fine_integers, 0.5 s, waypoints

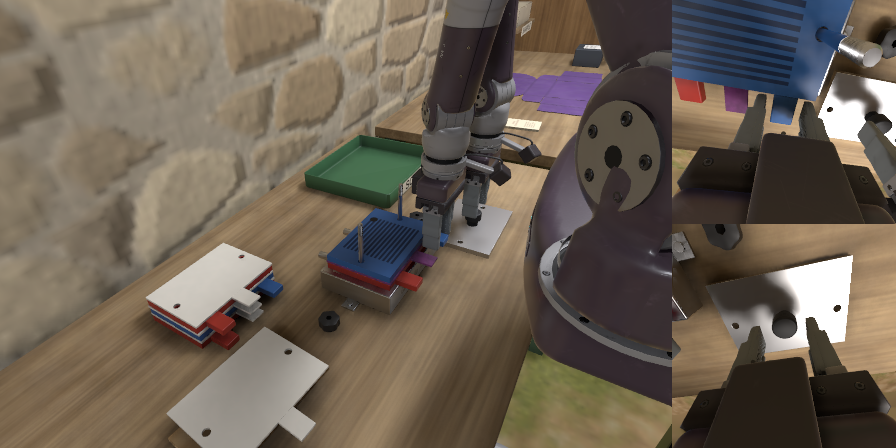R 294 -257 878, -1 0 -100, 1 -100 0, 50. L 313 -106 890, 0 0 -100, 1 -100 0, 41. Base. Camera 109 478 1324, 49 -67 -56, -83 -55 -6
29425,-25662,87802,-31393,-110,174,5013,31346,-10609,89023,-31383,-86,58,4110,0,0,0

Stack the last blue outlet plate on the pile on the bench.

29433,-25671,87799,-31401,-108,169,5013,31335,-10675,90104,-31383,-87,61,111,7,-4,0
